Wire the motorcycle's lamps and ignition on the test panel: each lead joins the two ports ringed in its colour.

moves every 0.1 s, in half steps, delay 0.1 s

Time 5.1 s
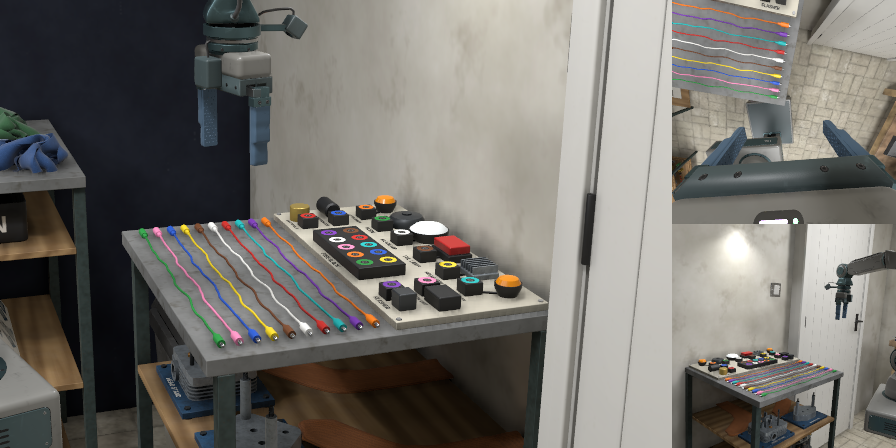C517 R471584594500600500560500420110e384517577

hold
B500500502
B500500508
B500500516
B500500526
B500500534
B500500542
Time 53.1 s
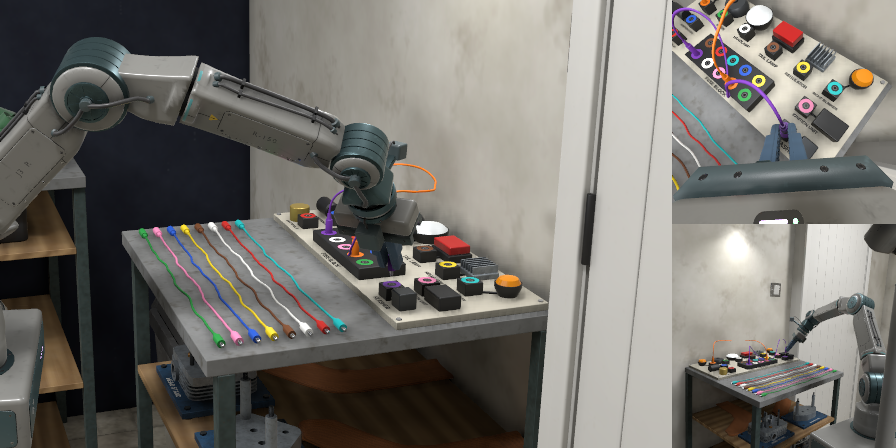C517 R524635641522581554592501460011e426564603

hold
hold
R501508502
R502516504501500497500
R501520502
R500518500
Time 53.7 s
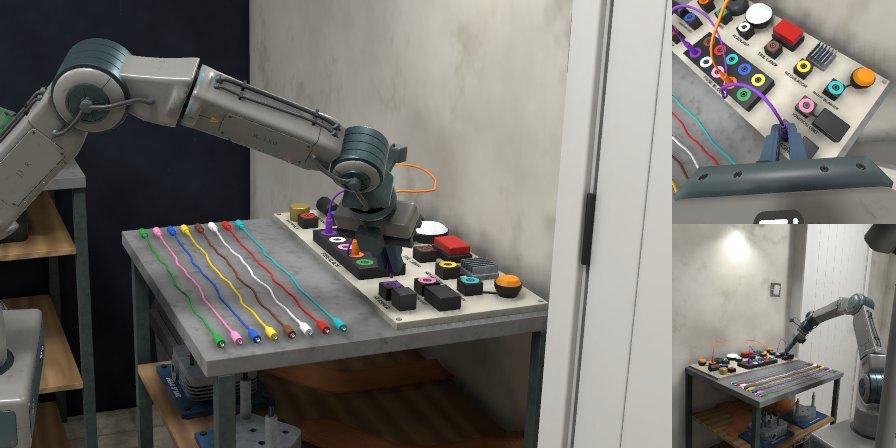C517 R524637641523581554592501460011e426564603

R502518499
R500520500
R500526500
R500530500
R500530500
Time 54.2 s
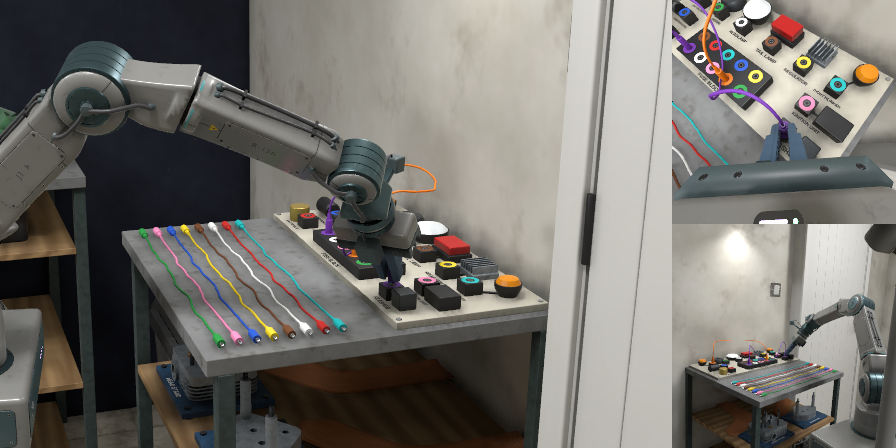C517 R524640641524580555592500460011e427565602

R500526500
hold
hold
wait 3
R498516501
R498506501
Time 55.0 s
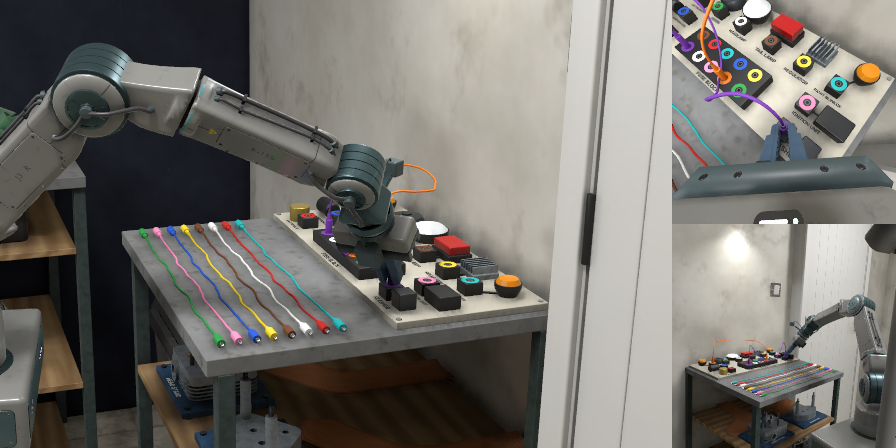C517 R524641641525580555592499460011e427565602

R498502501
R500500500497500504510
R500498500499500503507
R500498500498500501500
hold
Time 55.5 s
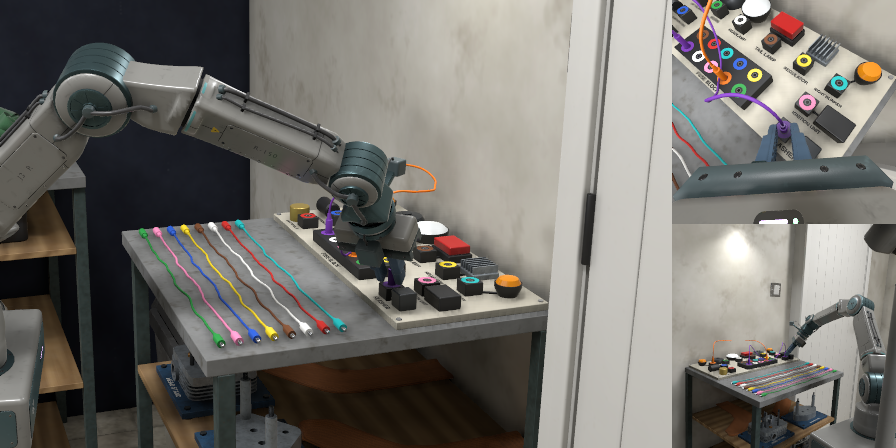C517 R524641641523581554592500460018e427565602

R497498499
R495488491
R491472482
R484450470
R474430464
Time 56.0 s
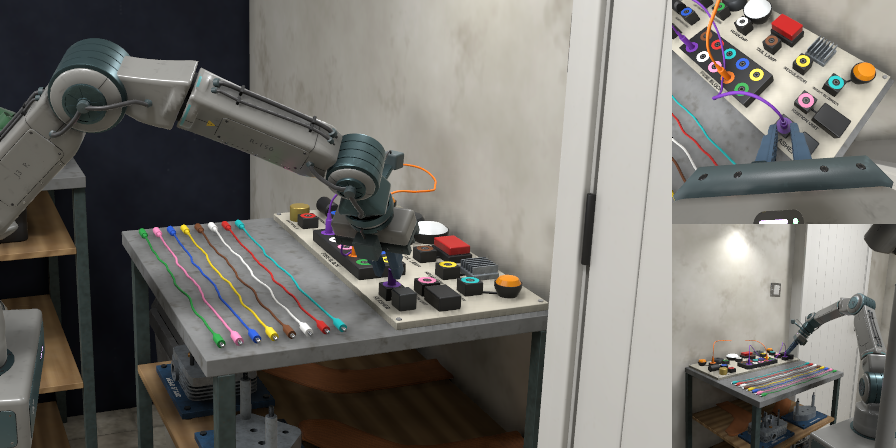C517 R523636638523581554592500460018e424563602

R460408462
R445398477498502501500
R432416522492516506500
R426444570481532512500
R429476598470550520500
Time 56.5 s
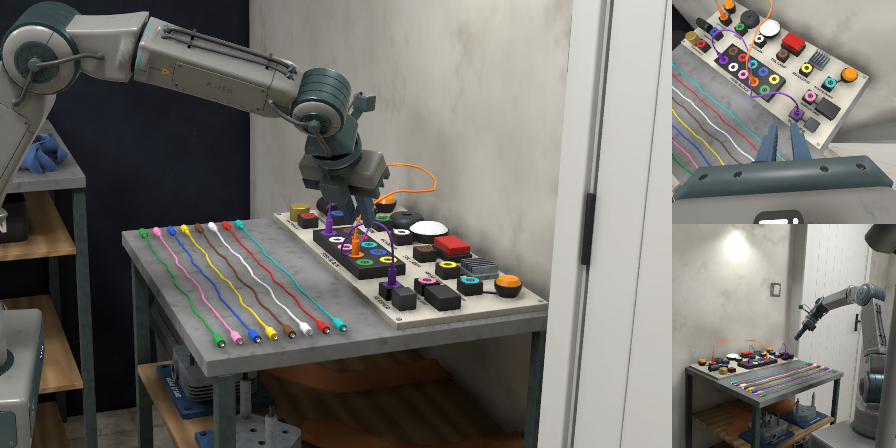C517 R511616636525583549589501454018e411553605

R437494600465564527500
R446506596466572534500
R449510596468576539500
R448514599474578545500
R447516606479582551500
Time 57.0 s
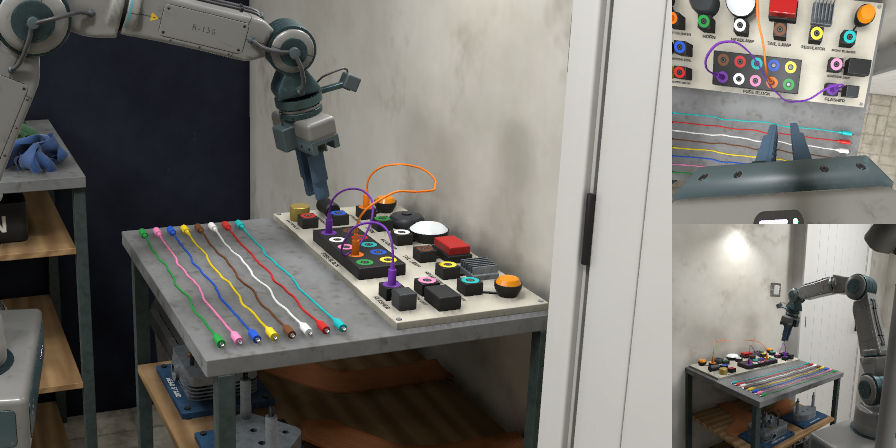C517 R494616664512599507543501410018e404546631

R446520609487582554500
R446520609494580553500
R447522606503580553500
R449522605511582555500
R450526604519582553500
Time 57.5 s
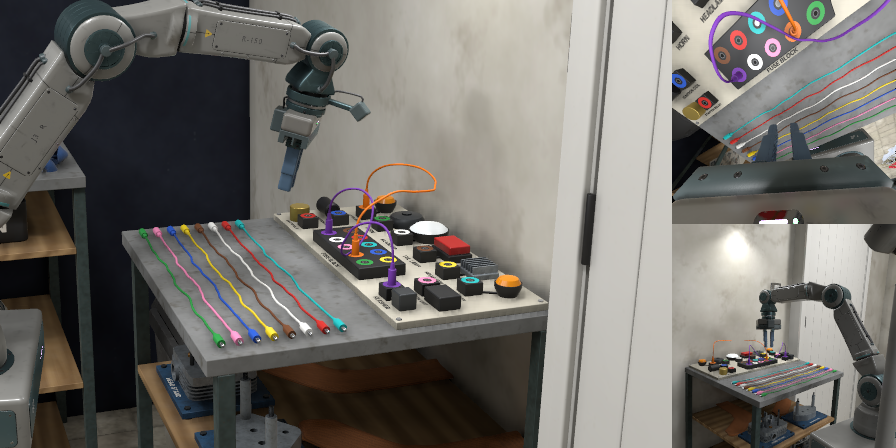C517 R480621691469594509473501404018e421557644

R452526604526580550500
R452526604533580546500
R454530603539580541500
R452538604542576533500
R450544604540568524500
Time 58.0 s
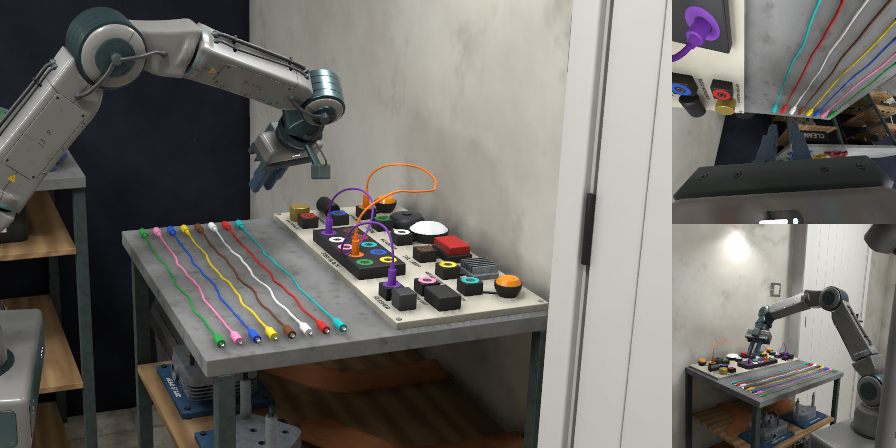C517 R467628718458569559418500442018e420556642

R457552590528550515500
R466558569514528506500
R478554545507510501500
R488542524
R497526506
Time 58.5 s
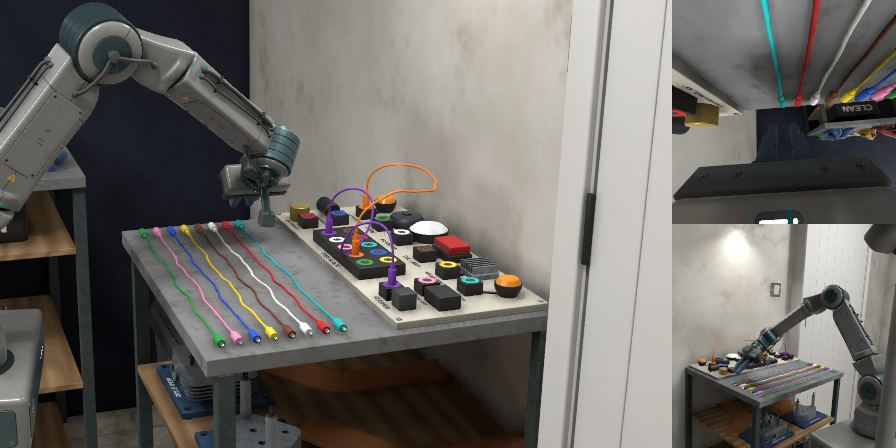C517 R459641734469557576407500462018e421557643

hold
hold
hold
hold
R502510499
R504522498
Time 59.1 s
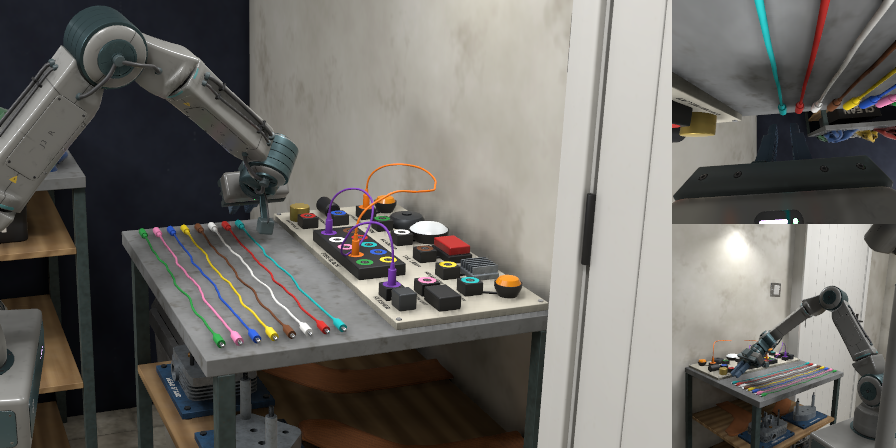C517 R459643734469557576407500463018e421558643

R504530498
R502528499
R500520500
R500514500
hold
